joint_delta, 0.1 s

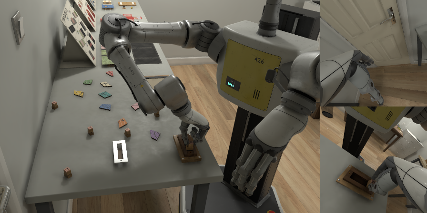R joints 93 43 -95 108 -54 58 100, 398 -1 58, 10 -5 -99, -83 55 -11, 3, tips 16 38 134, 17 65 136, 7 49 68, -11 47 60. L joints 60 78 -22 112 -103 95 -137, 551 308 264, 0 0 -100, -100 0 0, 104, tips 9 10 133, 25 -112 135, 6 -113 135, -11 -113 131. Torso joints 597. Base. Camera 1017 501 705, -57 -62 -54, -75 66 4

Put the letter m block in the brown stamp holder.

R498498498501497496502498t501510497i501490497m500500500r500500500 B500500500
